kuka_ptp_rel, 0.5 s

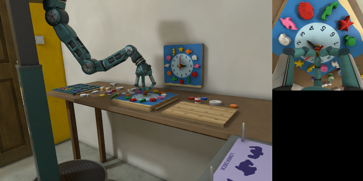R joints 45 25 90 -10 -75 -166, 418 -362 65, 1 -1 -100, -50 86 -2, 11, tips 0 -15 135, 11 6 136, -12 7 135. Torso joints 677. Base. Camera -240 -1264 325, 54 81 -22, 82 -56 -6

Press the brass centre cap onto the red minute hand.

PTP_REL {A1 0.04, A2 0.06, A3 4.00, A4 0.21, A5 -3.71, A6 -0.71}
GRIP(12.4)
SET_thumb({thumb_x 0.0, thumb_y 1.5, thumb_z -1.2})
SET_index({index_x -2.0, index_y 0.0, index_z -3.0})
SET_middle({middle_x 2.0, middle_y -0.5, middle_z -3.0})
